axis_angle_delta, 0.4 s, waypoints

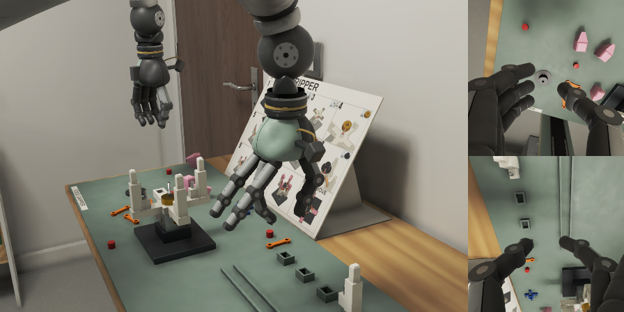R 529 -256 156, 0 0 -100, -100 0 0, 32, tips 0 -25 145, 23 102 129, 0 24 147, -23 103 129. L 501 295 179, 0 1 -100, 27 -96 -1, 28, tips 0 24 145, 23 -22 146, 0 -22 146, -23 -21 146. Base. Camera 172 -856 479, 40 86 -32, 90 -43 -4

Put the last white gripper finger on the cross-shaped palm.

right position: 5.3 -10.4 -3.7; rotation: -0.50 -0.36 -0.79 0.8; gripper: 3.2; thumb: 0.0 0.0 0.0; index: 0.0 0.0 -0.1; middle: 0.0 0.0 0.0; ring: 0.0 0.0 0.0
left position: 0.0 0.0 0.0; gripper: 2.8; thumb: 0.0 0.0 0.0; index: 0.0 0.0 0.0; middle: 0.0 0.0 0.0; ring: 0.0 0.0 0.0
base: 0.0 0.0 0.0
